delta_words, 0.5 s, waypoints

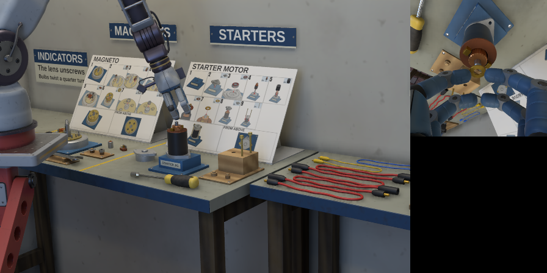R -78 414 1937, 35 94 2, -4 0 100, 16, tips 18 -16 131, 18 15 131, -18 10 129, -18 -10 129. Base. Camera 573, -1 24 97, 100 4 0

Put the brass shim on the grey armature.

R down 20 tipaway 0 close 14t500503498i498495498m500500500r500500500 B500500500
